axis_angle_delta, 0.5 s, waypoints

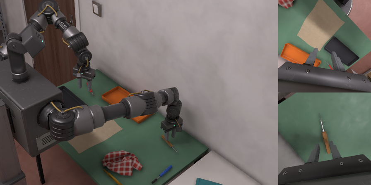R 670 -332 831, 0 0 -100, -98 22 1, 33. L 437 104 1032, -1 0 -100, -41 91 0, 45. Base. Camera -439 -1146 2182, 57 55 -61, 72 -69 5

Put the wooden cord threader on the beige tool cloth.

right position: 0.0 0.3 -2.7; rotation: 0.19 -0.43 0.88 0.6
left position: 4.1 4.6 -3.2; rotation: 0.03 -0.03 1.00 8.1
base: 0.0 0.0 0.0
